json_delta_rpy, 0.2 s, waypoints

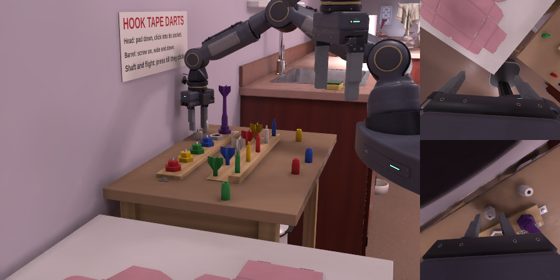R 533 -557 887, 0 1 -100, -84 -54 0, 40. L 431 270 1140, 0 0 -100, 0 -100 0, 110. Camera 781 1034 1266, -17 -95 -26, -98 18 0

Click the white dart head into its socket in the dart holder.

{"right": {"position": {"x": 0.1, "y": -0.7, "z": -14.4}, "rotation": {"roll": -0.1, "pitch": -0.2, "yaw": -0.5}}, "left": {"position": {"x": 0.1, "y": -0.1, "z": -0.1}}}
